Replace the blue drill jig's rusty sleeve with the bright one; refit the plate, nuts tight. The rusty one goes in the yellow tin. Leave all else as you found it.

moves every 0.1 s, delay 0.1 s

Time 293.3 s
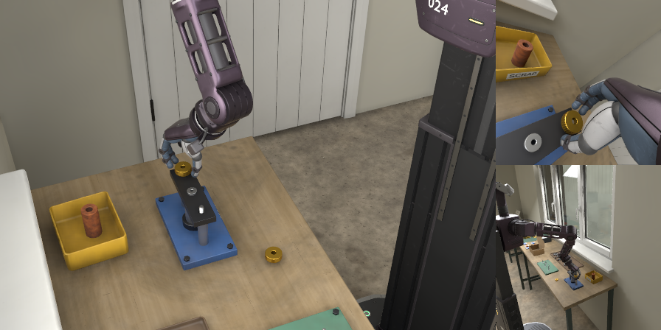C541 R472706489500600501419500558038t512514604i521564605m505565605r492534555l482533550e480607510

Rt500506500i499495500m500495500
Rt500512500i499489500m500489500
Ri500489500m500489500
Rt501504499i500499500m500499499
Rt502514496i499497499m500497498r500500498l500500498
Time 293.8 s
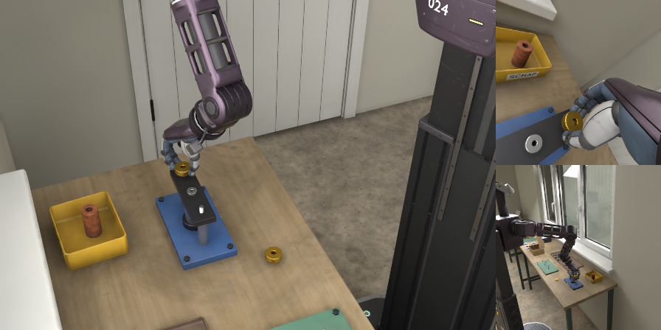C541 R472706489500600500419500559025t512520605i520557605m505557605r492534555l482533550e480607511

Rt502524492i498492497m500492496l501500498
R500500500500503501500t502524491i498490496m500491496r500500498
R500499500500522501500t502525491i499487496m500488496r500500498l501500498
R499499501500542500500r500500498
R500499501500552500500r500500498l500500498
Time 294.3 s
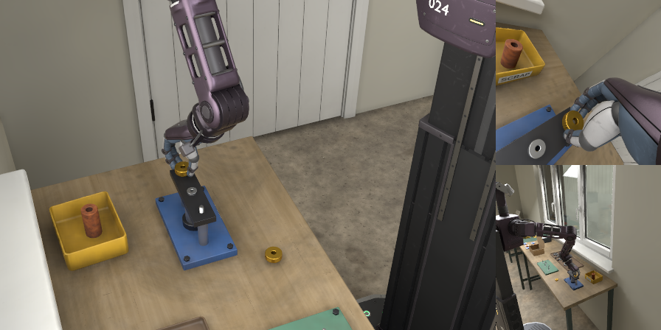C541 R472706489500600500440500580022t511522604i521556604m505557604r492534552l483533547e480609509

R501499501500555500500t505526490i498489497r500500498l500500498
R501500501500555500500e501504489
R501500500500555500500r500500498l500500498
R501499500500555500500e501504496
R501499501500555500500r500501498l500501498
